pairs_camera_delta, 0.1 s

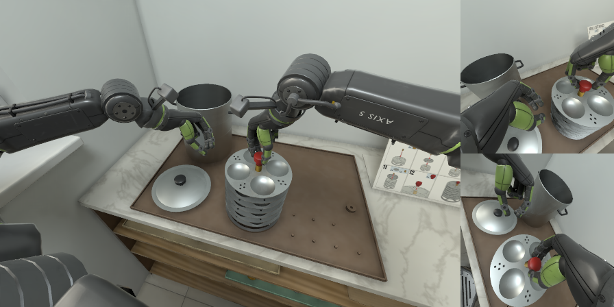R 75 5 487, 6 84 54, -34 -50 80, 26, tips 15 26 124, 24 66 126, 6 67 125, -9 41 60, -21 40 54. L -65 -16 519, 45 77 44, -40 62 -67, 12, tips 15 -33 125, 24 -60 125, 6 -60 125, -10 -40 66, -22 -39 59. Base. Camera 1440, 0 -73 -68

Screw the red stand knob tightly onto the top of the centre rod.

R: position x=+2 y=+0 z=+0 rotation rx=-0.1 ry=+19.8 rz=+17.6 grip=-15 thumb thumb_x=+2 thumb_y=+17 thumb_z=-5 index index_x=-1 index_y=-10 index_z=-3 middle middle_x=+0 middle_y=-9 middle_z=-3 ring ring_x=-1 ring_y=+0 ring_z=-2 little little_x=+0 little_y=+0 little_z=-1 | L: position x=+0 y=+0 z=+0 grip=+1 thumb thumb_x=+0 thumb_y=+0 thumb_z=+0 index index_x=+0 index_y=+0 index_z=+0 ring ring_x=+0 ring_y=+0 ring_z=-1 little little_x=+0 little_y=+0 little_z=+0 | base forward=+0 left=+0 turn_left=+0.0
